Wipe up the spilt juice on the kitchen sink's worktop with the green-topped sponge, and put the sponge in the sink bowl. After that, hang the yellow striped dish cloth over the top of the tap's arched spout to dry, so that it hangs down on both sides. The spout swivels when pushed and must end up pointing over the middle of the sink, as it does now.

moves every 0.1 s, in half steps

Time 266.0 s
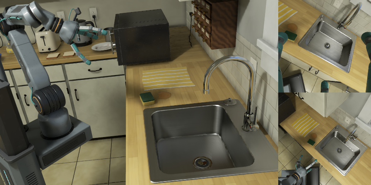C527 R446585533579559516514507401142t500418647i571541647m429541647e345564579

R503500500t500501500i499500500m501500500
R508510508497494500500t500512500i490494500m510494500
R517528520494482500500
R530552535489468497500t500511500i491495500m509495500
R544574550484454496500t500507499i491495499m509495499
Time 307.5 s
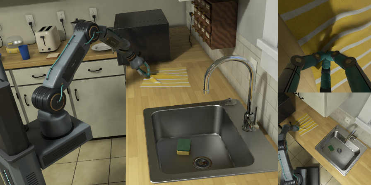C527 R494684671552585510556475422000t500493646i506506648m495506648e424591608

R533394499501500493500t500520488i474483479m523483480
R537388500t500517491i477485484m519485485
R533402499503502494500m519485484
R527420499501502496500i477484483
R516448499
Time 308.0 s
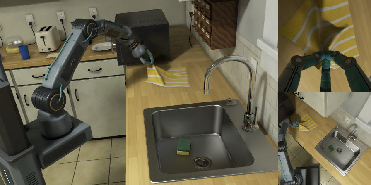C527 R501665671556582511555473421000t500493647i506506649m495506648e423586604

R508472500500500497500
hold
R501494499
hold
hold
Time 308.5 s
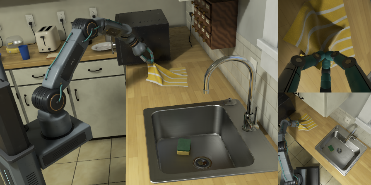C527 R501663671556582511555473421000t500493647i506506649m495506648e423586603

hold
hold
hold
hold
hold
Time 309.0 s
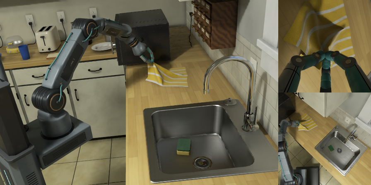C527 R501663671556582511555473421000t500492647i506506649m495506648e423586603

hold
hold
hold
hold
hold
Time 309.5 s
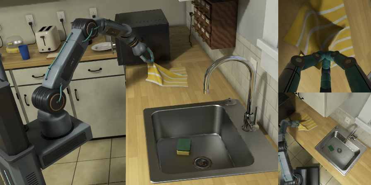C527 R501663671556582511555473421000t500492647i506506649m495506648e423586603

hold
hold
hold
hold
hold
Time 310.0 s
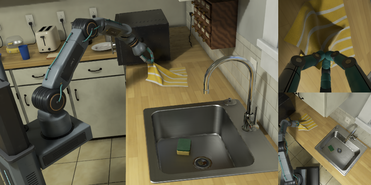C527 R501663671556582511555473421000t500492647i506506649m495506648e423586603

hold
hold
hold
hold
hold
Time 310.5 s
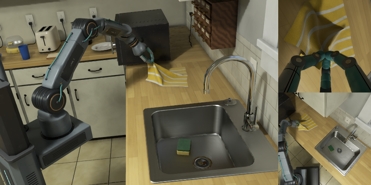C527 R501663671556582511555473421000t500492647i506506649m495506648e423586603

hold
hold
hold
hold
hold
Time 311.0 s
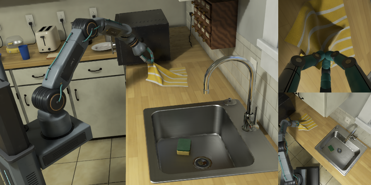C527 R501663671556582511555473421000t500492647i506506649m495506648e423586603

hold
hold
hold
hold
hold
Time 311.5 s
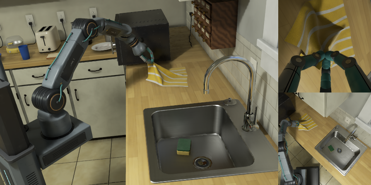C527 R501663671556582511555473421000t500492647i506506649m495506648e423586603

hold
hold
hold
R501474490504504499500
R503446480507508499500
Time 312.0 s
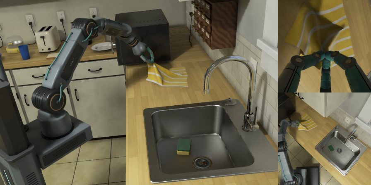C527 R502662671557582511554473420000t500492647i506506649m495506648e423585603

R507410467511512494500
R509386460514516494500
R511370455516518493500
R511362452516518493500
R511362446516520493500
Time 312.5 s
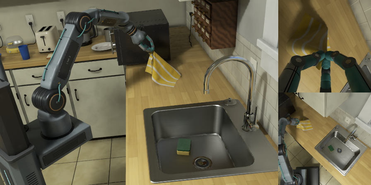C527 R504639663561578513544479413000t500492647i506506649m495506648e419575594

R513364439517520492500
R513370428517518492500
R516376417517518492500
R516388402517516492500
R517400393517516492500
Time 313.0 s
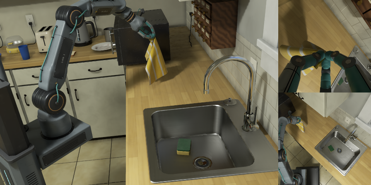C527 R507614648567573514532488406000t500492647i506506649m495506648e413565581

R518416380514514492500
R518428371514512492500
R518440366513510493500
R520446361511510492500
R518450360511510492500
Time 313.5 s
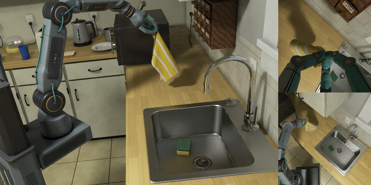C527 R510601622572567515524496403000t500492647i506506649m495506648e405556564

R518452360511510492500
R518452360511510492500
R518452360511510492500
R520450361511510492500
R521450360511510492500
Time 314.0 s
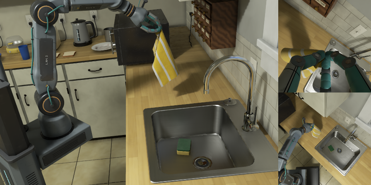C527 R514591594577562516518503402000t500492647i506506649m495506648e396552550

R521452360511508492500
R520452359511508492500
R518452360511510492500
R518452360511510492500
R520452364511510492500
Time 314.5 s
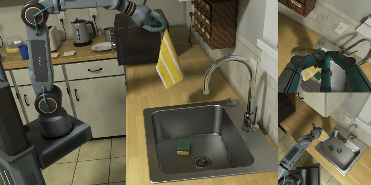C527 R518582566581556516513510401000t500492647i506506649m495506648e390550544

R520454370511510492500
R517460390510508493500
R513468414506506494500
R509480446
hold
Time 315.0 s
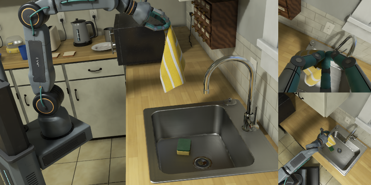C527 R520575548584552516509515402000t500492647i506506649m495506648e389550541

R501496490
hold
hold
hold
hold
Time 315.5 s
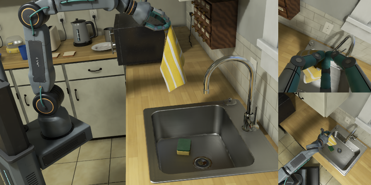C527 R520575547584552515509514401000t500492647i506506649m495506648e389550541

hold
R500500503
R500502503
hold
hold
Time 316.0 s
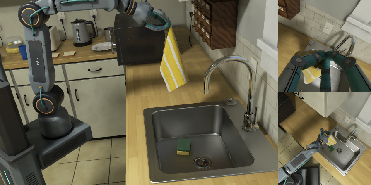C527 R520575547584552515509514401000t500492647i506506649m495506648e389550541

hold
hold
hold
hold
hold
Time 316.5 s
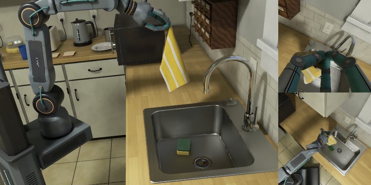C527 R520575547584552515509514401000t500492647i506506649m495506648e389550541

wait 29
R517498500
R538496499500500497500
R566494496497500494500
R588492494496498493500
R603490493494498492500
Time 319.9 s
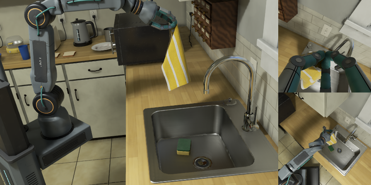C527 R529574547585550515509513401000t500492647i506506649m495506648e397552541

R612490493494498492500t500520489i476484481m521485483
R617490493493498490500t500523486i472481477m525483479
R619488492493498490500t500526483i469480472m528481474
R619488489493498490500t500528481i466478468m531479470
R616488486493498490500t500531478i463476463m533477466
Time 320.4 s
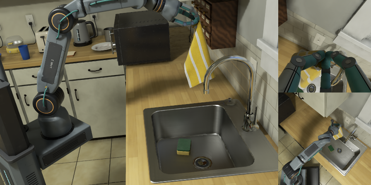C527 R552572545587547514511508401000t500492647i505506648m495506648e420559540

R610490475494498489500t500533475i461475458m536476461
R603490462494498489500
R585492441496500487500
R564494422497500489500
R540496407500500489500
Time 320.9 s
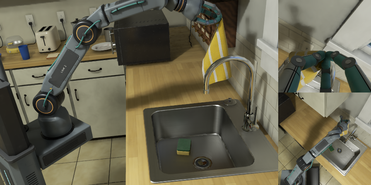C527 R571571536590542513513504401000t500493647i505506648m495506647e441572535

R521496397500500489500t500528480i465477466m531479469
R511500393500498489500t500523485i471481475m525482477
R506504393501496487500t500517490i478485483m519486485
R504514394503496489500
R504524394501494490500
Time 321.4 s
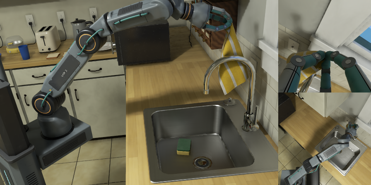C527 R574571515593535515515503401000t500492647i505506649m495506648e445577524

R503534398501494493500t500518490
R503546404500492494500
R503558412501492496500
R503570421500492500500
R503580432500492503500
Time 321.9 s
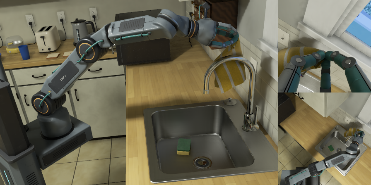C527 R575581496593532520520503402000t500492647i505506649m495506648e447583513

R501588442497492508500
R500594458496492513500
R500598472494492517500
R500596489494492520500
R500590503494492520500
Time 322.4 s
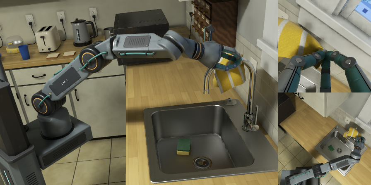C527 R575600487589540524525503403000t500492647i505506649m495506648e450590507

R500582514493492521500
R499574524493494521500
R497560525494494520500
R497546525496496516500
R497528517497496511500
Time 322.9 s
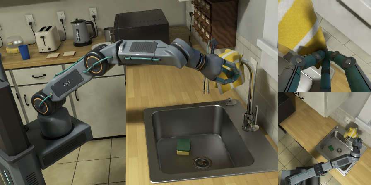C527 R575615491581552526529503404000t500492647i505506649m495506648e453593507

hold
hold
hold
hold
hold
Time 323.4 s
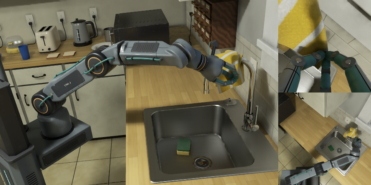C527 R575617492579555526530503405000t500492647i505506649m495506648e454594508

hold
hold
R497496503
hold
hold
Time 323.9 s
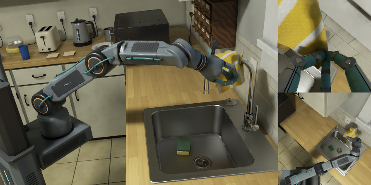C527 R575617492579555526530503405000t500492647i505506649m495506648e454594508

hold
R499500501
R497502500t500505496i489491491m508492492
R499504499t500473503i520509502m478510502
R499504499t500446501i547524500m456523502
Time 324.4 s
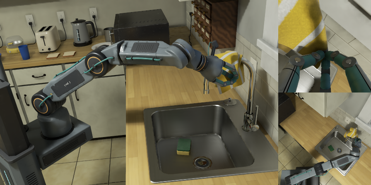C527 R575617492579555526530503405002t500489647i506504647m494505646e454594508

R497504497t500448501i553529499m449528501
R493502496t500463497i540523497m461522498
R479500482i519511496
R460496466t500494498
R434488453504504501500
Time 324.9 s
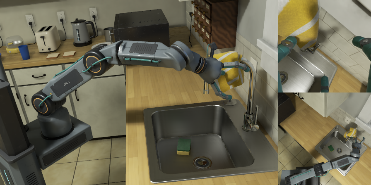C527 R573618489579555526530503405116t500434647i557533647m443533647e452592507

R410480449508506503500
R387466460516512504500
R373456474523514506500
R363448490527518507500
R361446497530518510500
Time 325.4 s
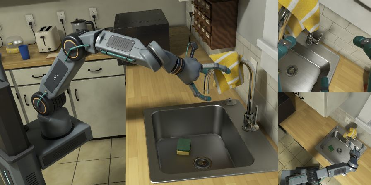C527 R551612482581553526522514404118t500433647i558533647m442534647e434574507

R363446501530520510500
R370448503530518510500
R388456504525516509500
R414466504520512508500
R446480503
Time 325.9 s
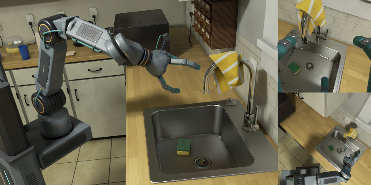C527 R527602482581552526509533406118t500433647i558533647m442534647e415561514

hold
hold
R499498501501500501500
hold
hold
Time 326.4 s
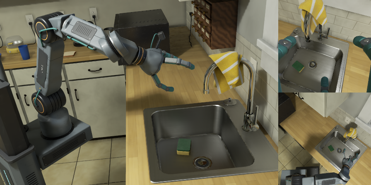C527 R524601482581553526507536407118t500433647i558533647m442534647e412560515

hold
hold
hold
hold
hold
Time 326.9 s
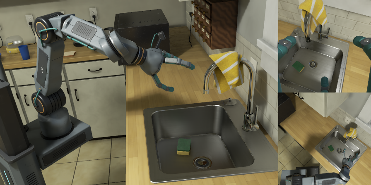C527 R524601482581553526507536407118t500433647i558533647m442534647e413560515

done
